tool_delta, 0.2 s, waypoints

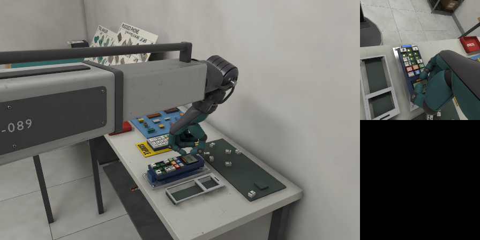R 27 427 674, 20 96 -19, -91 25 33, 0, tips 18 35 104, 19 60 105, 6 36 86, -9 31 79, -18 32 70. Base. Camera 479, 0 43 90, 100 -1 0

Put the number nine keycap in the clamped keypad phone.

R494489501492504532500t500499500i499500500m500500500r500500499l501500500 B500500500
